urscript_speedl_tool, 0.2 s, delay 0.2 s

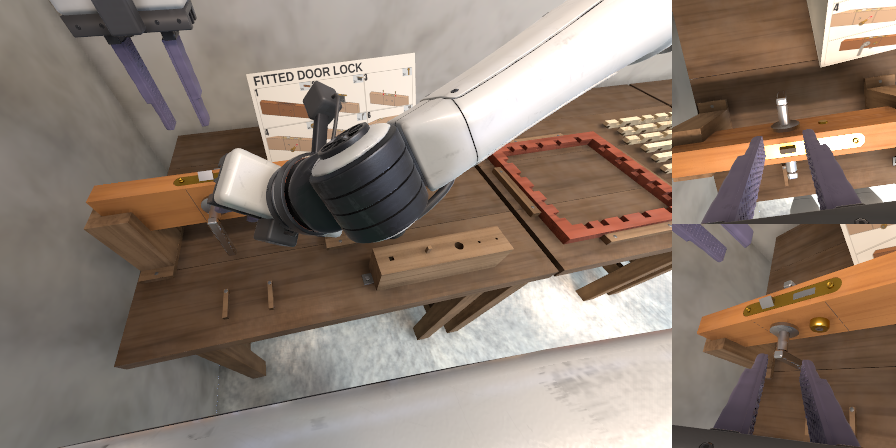R -141 282 238, -63 63 45, 75 64 15, 35. L -240 222 379, 0 100 0, 98 0 20, 42. Base. Head -10 53. Camera 519, 0 80 60, 100 0 0

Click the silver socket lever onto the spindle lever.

halt
